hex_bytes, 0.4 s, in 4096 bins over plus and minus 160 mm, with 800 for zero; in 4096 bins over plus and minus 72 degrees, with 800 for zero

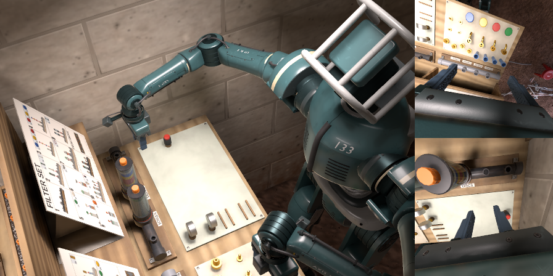R -289 1327 1058, -1 100 0, -53 0 85, 42. L 90 1117 490, 0 100 0, 48 0 -88, 110. Base. Camera 1530, -4 78 62, 100 5 0

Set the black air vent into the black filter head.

5169F4A938007FF8969F5800800800800800800000800800800
